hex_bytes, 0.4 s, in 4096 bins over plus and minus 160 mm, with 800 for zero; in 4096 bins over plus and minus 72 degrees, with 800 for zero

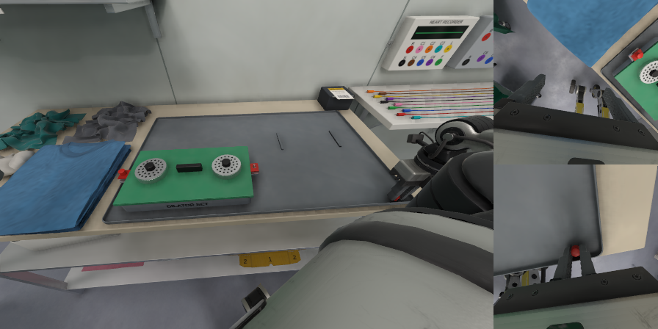R 420 407 276, 0 100 0, 100 0 7, 16. L -463 213 152, 0 100 0, 83 0 56, 110. Base. Head -34 46. Camera 429, 0 72 70, 100 0 0

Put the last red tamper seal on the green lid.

8047E756E800800800FFF800800800800800800000800800800800800
